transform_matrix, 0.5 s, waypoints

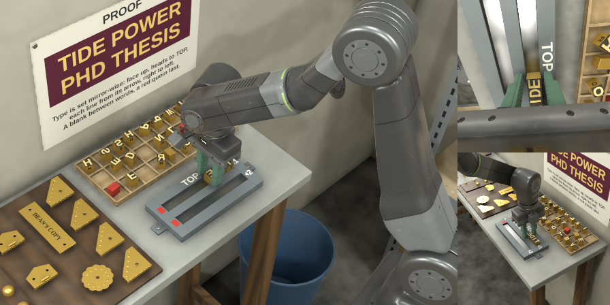R 526 24 32, 0 0 -100, 99 -16 0, 30. Camera -40 883 1149, 37 -60 -71, -80 -59 8
matrix: 0.161 0.987 0.000 0.526 0.987 -0.161 0.004 0.024 0.004 0.000 -1.000 0.032; gripper: 0.030

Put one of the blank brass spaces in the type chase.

matrix: 0.159 0.987 0.004 0.532 0.987 -0.159 0.002 0.023 0.002 0.004 -1.000 0.052; gripper: 0.028
